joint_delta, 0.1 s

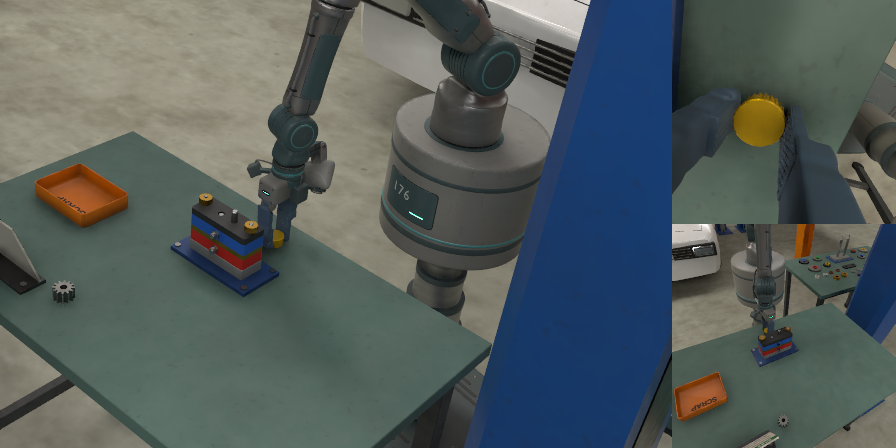R joints 8 43 124 0 13 -110, 459 -64 15, 0 0 -100, -98 -20 0, 37. Torso joints 244. Base. Camera 1520 1192 1170, -57 -60 -56, -77 63 12

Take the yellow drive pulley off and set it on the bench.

R501503499501497498463
